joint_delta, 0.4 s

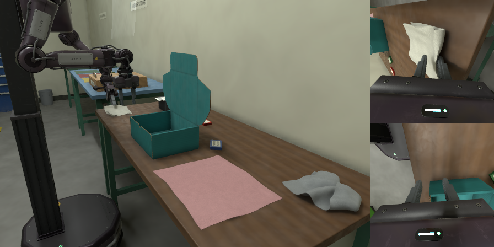R joints -26 4 -8 119 7 -92 92, 315 -197 153, 0 0 -100, 100 0 0, 45. L joints 21 47 -61 58 -51 29 80, 349 244 29, 0 -74 -67, -1 67 -74, 23. Torso joints 945. Base. Camera -9 -1341 446, 46 83 -33, 87 -49 0

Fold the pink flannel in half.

L495541515536487495507506 B500500500
